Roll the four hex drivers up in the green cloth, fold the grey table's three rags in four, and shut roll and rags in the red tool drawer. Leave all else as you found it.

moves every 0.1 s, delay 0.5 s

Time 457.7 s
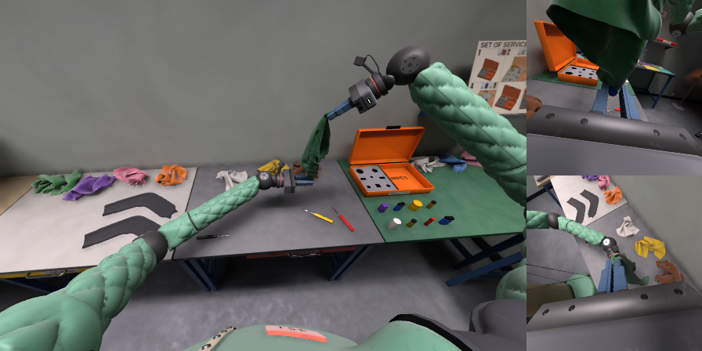C544 R554562391431571517524500597002e673580305 L556639391600500499499499400020e400645315 E495544

L499498499500500500497
L499498499
hold
hold
hold
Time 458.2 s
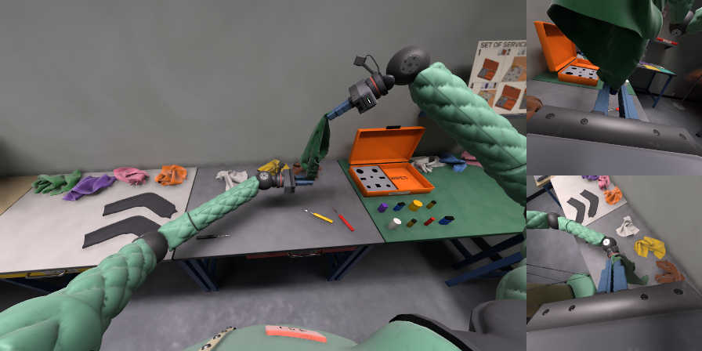C544 R554562391431571517524500597002e673580305 L556639391600500499499500400016e401646314 E495544

hold
hold
hold
hold
hold
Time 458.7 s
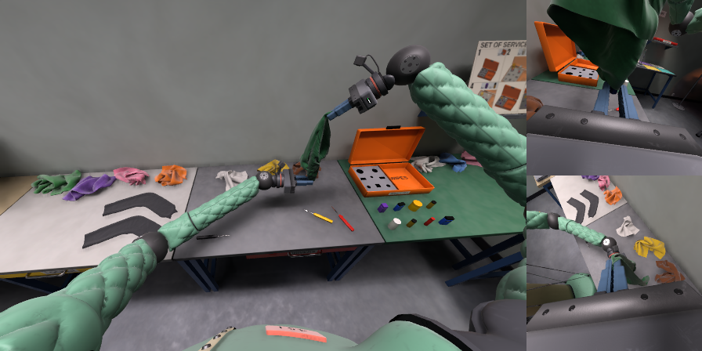C544 R554562391431571517524500597002e673580305 L556639392600500499499500400016e400645315 E495544

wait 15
R499497499
R499496499
R499494498
R499494498
R499493498
R500493499
R500492499
R499493499
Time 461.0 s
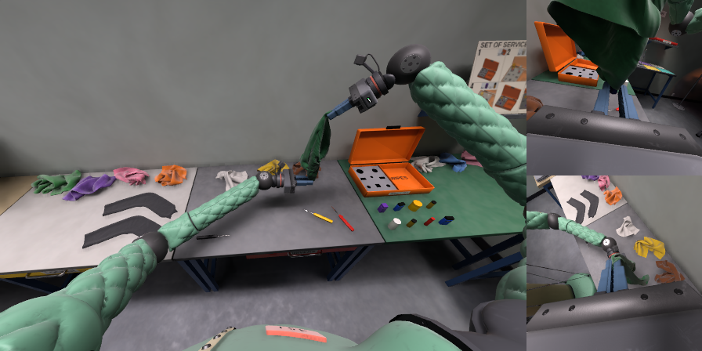C544 R554561391431571517524500597002e673580305 L556639392600500499499500400016e400645315 E495544

R499493498
R499493498
R500493499
R499493499
R499493499
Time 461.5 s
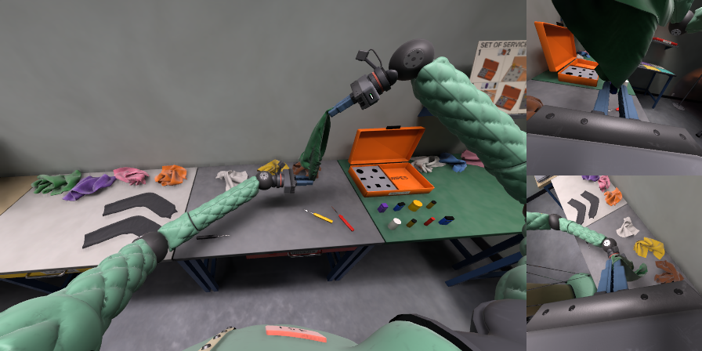C544 R554558391431571517524500597002e672579306 L556639392600500499499500400016e400645315 E495544

R499493498
R500494498
R499495498
R499496499
hold
